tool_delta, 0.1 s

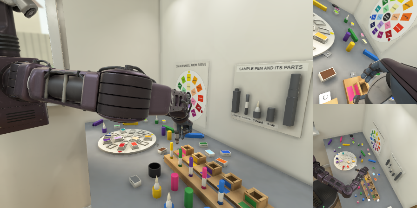R 90 264 604, -4 100 3, 43 -1 90, 36, tips 12 15 105, 20 63 105, 5 64 106, -8 34 55, -18 33 50. Base. Camera 349, 0 19 98, 100 1 0

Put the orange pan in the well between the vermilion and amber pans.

R442506497500497518499t500499500i500501500m500501500r500500499l500500500 B500500500
